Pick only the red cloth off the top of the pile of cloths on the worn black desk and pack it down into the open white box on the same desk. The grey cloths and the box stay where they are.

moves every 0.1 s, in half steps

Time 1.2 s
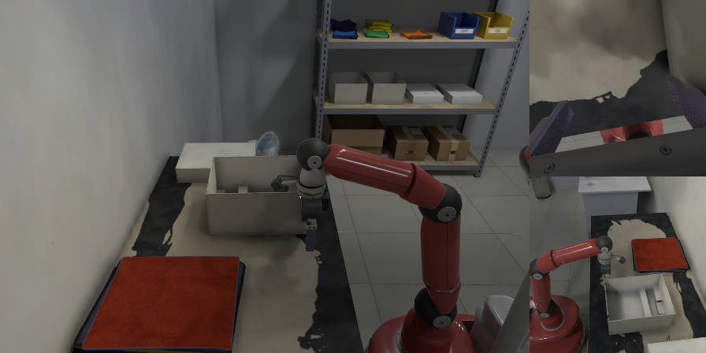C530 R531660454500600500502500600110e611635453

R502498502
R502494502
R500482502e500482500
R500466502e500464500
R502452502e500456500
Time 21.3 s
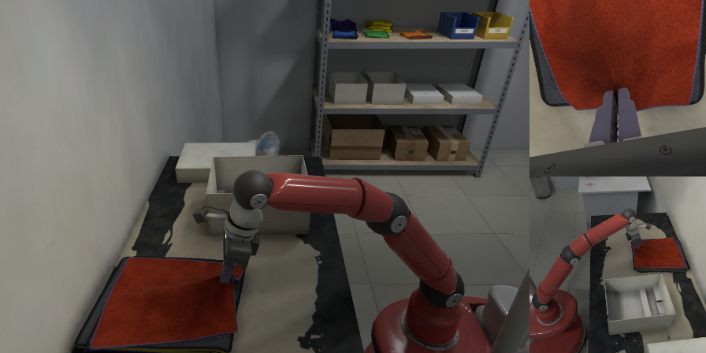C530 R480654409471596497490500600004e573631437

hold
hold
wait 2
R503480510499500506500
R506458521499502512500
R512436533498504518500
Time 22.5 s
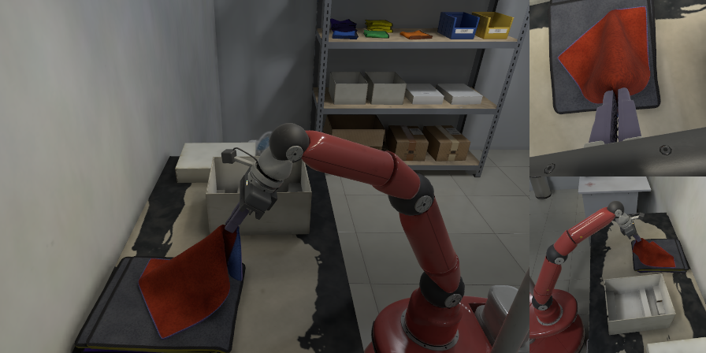C530 R484626422444583498497501600004e589621444

R515400549501506530500
R513400549501506532500
R513400551499508532500
R513400551499508530500
R516402555501508530500
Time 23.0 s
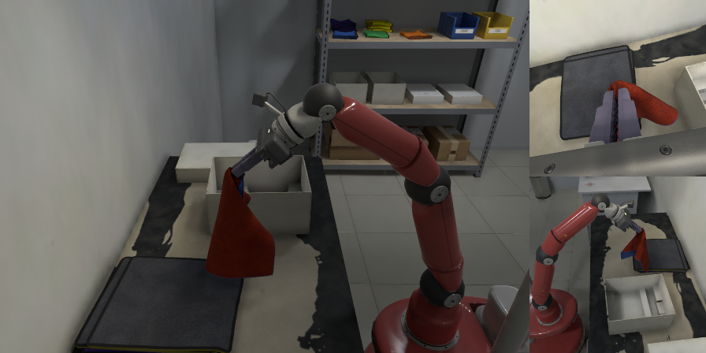C530 R487599436423564502503500600004e598617448

R516406561501508532500
R522412570503510530500
R522424578503512526500
R525436586502514522500
R528448596502514518500
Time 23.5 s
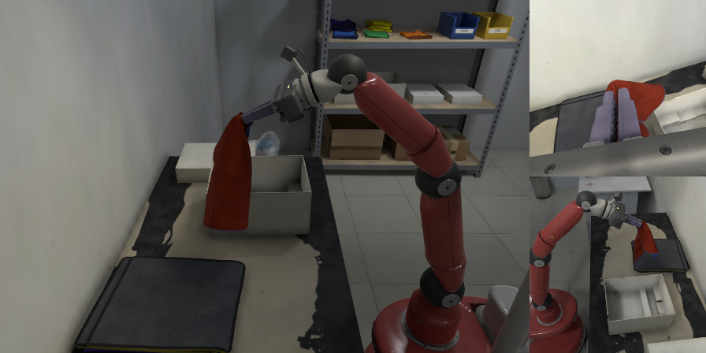C530 R492577455410542512513500599004e606615452

R531462599501514512500
R531474603501514506500
R531486605500516502500
R531494605500516500500
R528498596500514500500
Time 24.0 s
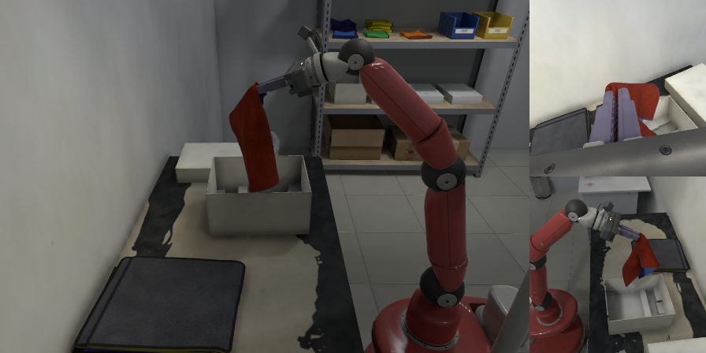C530 R500571483410537525527500596004e610614456

R525498584500512498500
R521498566500510498500
R515500547500508500500
R508498523
R505498508
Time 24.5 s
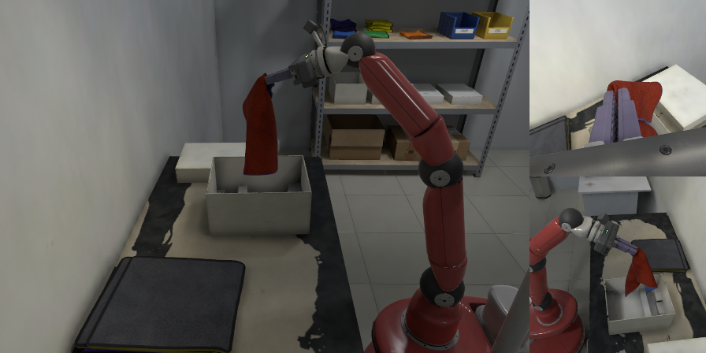C530 R505571498413538531534500594004e609614459

hold
hold
hold
hold
hold
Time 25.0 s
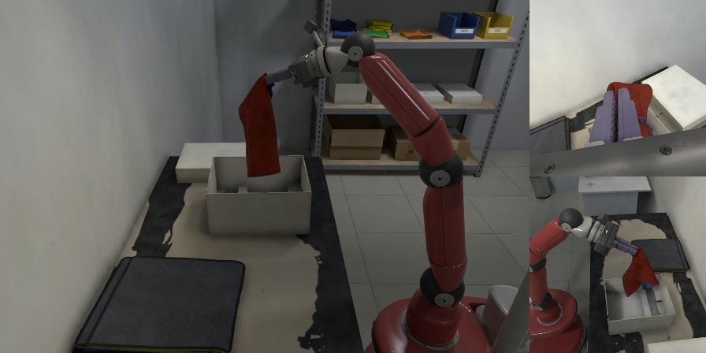C530 R505571498413538532534500594004e609614459

R502500500
hold
R502498500
hold
hold
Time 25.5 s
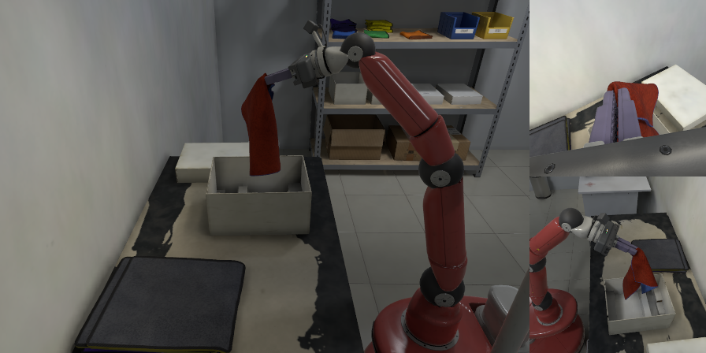C530 R505571498413538532534500594004e609614459

hold
hold
hold
hold
hold
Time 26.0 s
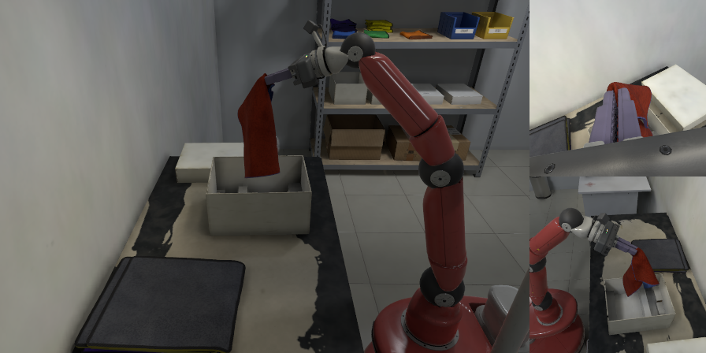C530 R505571498413538532534500594004e609614459

hold
hold
hold
hold
hold
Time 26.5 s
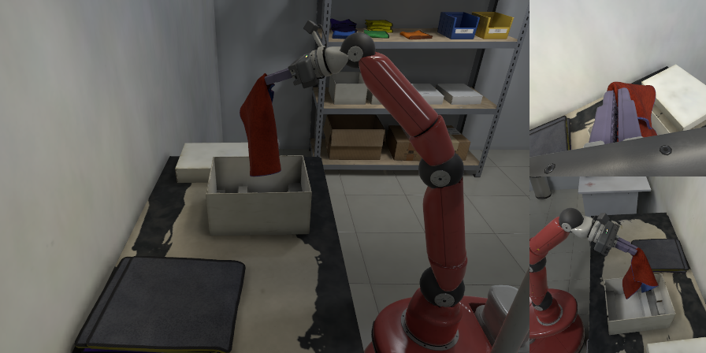C530 R505571498413538532534500594004e609614459

hold
hold
hold
hold
hold
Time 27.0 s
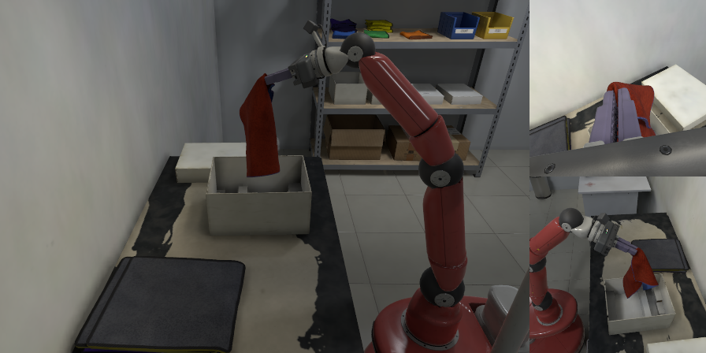C530 R505571498413538532534500594004e609614459

hold
hold
hold
hold
hold
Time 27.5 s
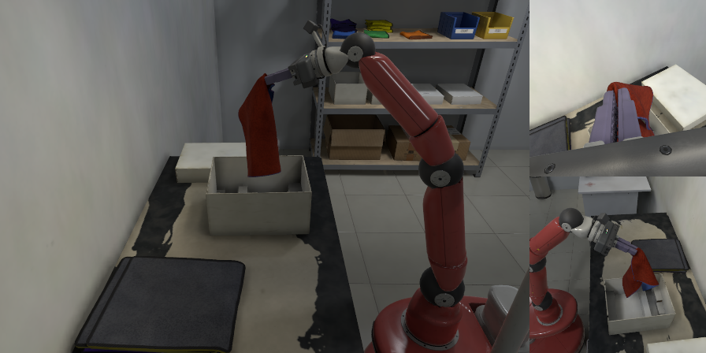C530 R505571498413538532534500594004e609614459

hold
hold
hold
hold
hold
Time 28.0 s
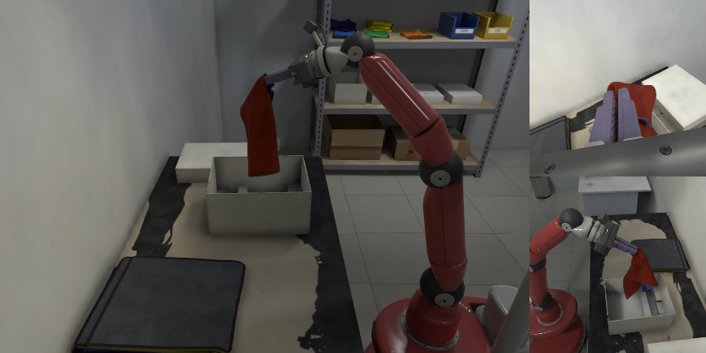C530 R505571498413538532534500594004e609614459

hold
hold
hold
hold
hold
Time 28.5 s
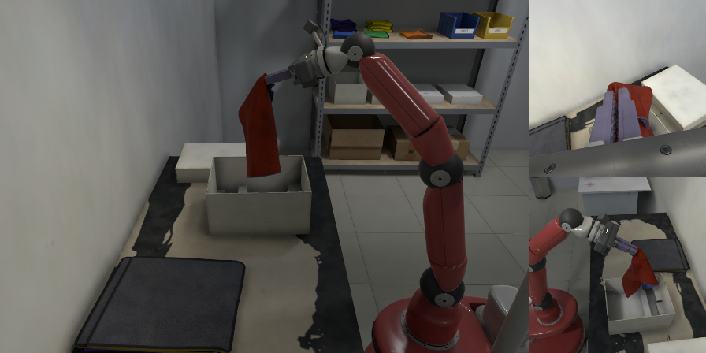C530 R505571498413538532534500594004e609614459

hold
hold
hold
hold
hold
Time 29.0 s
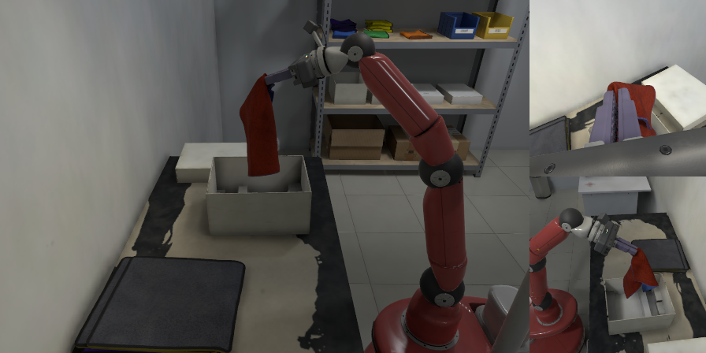C530 R505571498413538532534500594004e609614459

hold
hold
hold
R502520502497500492500
R502546502494500485500
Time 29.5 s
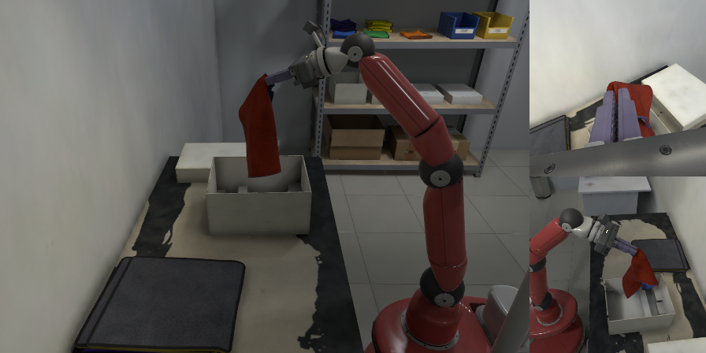C530 R505572498414540531534500594004e609614459

R500570502492500479500
R502584502491500473500
R500594502489500471500
R500598502489500469500
R502598500488500467500
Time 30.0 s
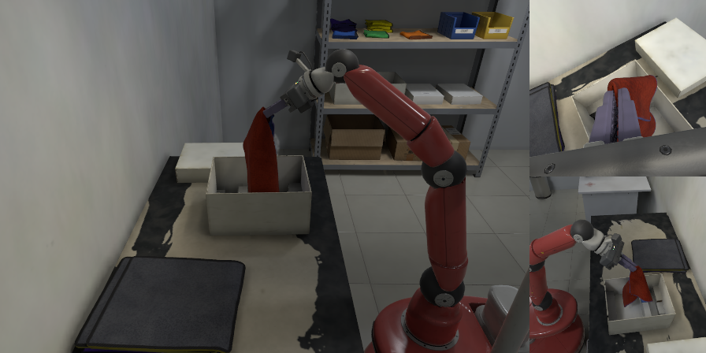C530 R504596498427563526534500594004e611614458

R502596500488500467500
R502596502489502469500
R502598504489502469500
R500598502487500469500
R500596502486500467500
